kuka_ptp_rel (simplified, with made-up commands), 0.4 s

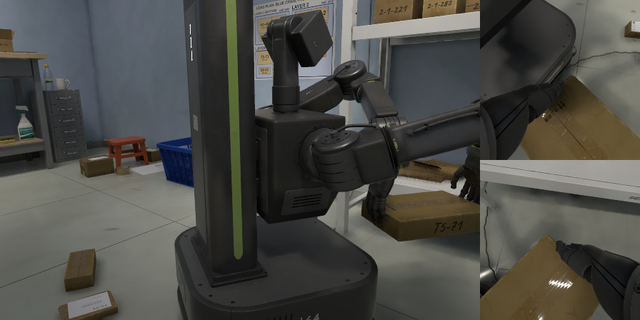R joints 111 30 -116 87 -57 72 -130, 490 -85 358, -69 21 -69, 72 8 -69, 19, tips 50 78 70, 26 107 93, 5 113 99, -18 106 95, -38 91 81. L joints 119 -6 -103 114 -73 79 103, 329 -65 358, 72 3 -69, 67 -26 69, 18, tips 50 -79 71, 27 -107 93, 5 -113 99, -17 -107 95, -38 -91 81. Torso joints 57. Base. Camera -312 -778 673, 29 93 -22, 95 -31 -3

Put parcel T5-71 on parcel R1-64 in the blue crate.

R: PTP_REL {A1 0.59, A2 -1.71, A3 0.23, A4 1.53, A5 0.71, A6 0.15, A7 -2.97}
R: GRIP(3.6)
L: PTP_REL {A1 -0.33, A2 -2.03, A3 1.37, A4 -1.30, A5 2.19, A6 1.38, A7 6.65}
L: GRIP(3.8)
L: SET_ring({ring_x 0.2, ring_y -1.6, ring_z -1.2})
